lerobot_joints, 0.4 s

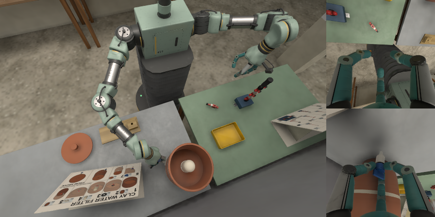R joints 77 35 -81 65 -113 79 59, 659 -216 95, 21 31 -93, -60 79 12, 20, tips 0 -21 145, 14 8 145, -13 11 148. L joints 111 64 -79 110 -106 130 -41, 385 293 374, -4 -25 -97, 66 -74 16, 52, tips 0 34 147, 29 -17 147, -29 -17 146. Torso joints 323. Base. Camera 721 -236 1008, -36 14 -92, 30 95 3
{"right_j1.pos": 76.7, "right_j2.pos": 34.9, "right_j3.pos": -81.0, "right_j4.pos": 65.3, "right_j5.pos": -112.8, "right_j6.pos": 78.9, "right_j7.pos": 59.2, "right_grip.pos": 14, "right_thumb_x.pos": 0.0, "right_thumb_y.pos": -21.1, "right_thumb_z.pos": 145.0, "right_index_x.pos": 14.4, "right_index_y.pos": 7.5, "right_index_z.pos": 145.2, "right_middle_x.pos": -13.2, "right_middle_y.pos": 10.5, "right_middle_z.pos": 147.6, "left_j1.pos": 111.4, "left_j2.pos": 63.6, "left_j3.pos": -79.1, "left_j4.pos": 110.5, "left_j5.pos": -105.5, "left_j6.pos": 130.2, "left_j7.pos": -40.7, "left_grip.pos": 36, "left_thumb_x.pos": 0.0, "left_thumb_y.pos": 33.7, "left_thumb_z.pos": 146.5, "left_index_x.pos": 29.4, "left_index_y.pos": -17.0, "left_index_z.pos": 146.9, "left_middle_x.pos": -29.5, "left_middle_y.pos": -17.1, "left_middle_z.pos": 146.5, "t1.pos": 323.3, "forward.pos": 0.0, "left.pos": 0.0, "turn_left.pos": 0.0}

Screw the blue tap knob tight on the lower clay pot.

{"right_j1.pos": 73.9, "right_j2.pos": 34.7, "right_j3.pos": -74.7, "right_j4.pos": 65.3, "right_j5.pos": -118.2, "right_j6.pos": 83.1, "right_j7.pos": 119.7, "right_grip.pos": 4, "right_thumb_x.pos": 0.0, "right_thumb_y.pos": -17.4, "right_thumb_z.pos": 143.6, "right_index_x.pos": 5.5, "right_index_y.pos": 6.7, "right_index_z.pos": 141.5, "right_middle_x.pos": -2.1, "right_middle_y.pos": -0.6, "right_middle_z.pos": 139.6, "left_j1.pos": 111.5, "left_j2.pos": 63.7, "left_j3.pos": -79.0, "left_j4.pos": 110.7, "left_j5.pos": -105.5, "left_j6.pos": 130.2, "left_j7.pos": -40.5, "left_grip.pos": 36, "left_thumb_x.pos": 0.0, "left_thumb_y.pos": 33.8, "left_thumb_z.pos": 146.5, "left_index_x.pos": 29.6, "left_index_y.pos": -17.0, "left_index_z.pos": 146.9, "left_middle_x.pos": -29.0, "left_middle_y.pos": -16.6, "left_middle_z.pos": 146.4, "t1.pos": 323.3, "forward.pos": 0.0, "left.pos": 0.0, "turn_left.pos": 0.0}
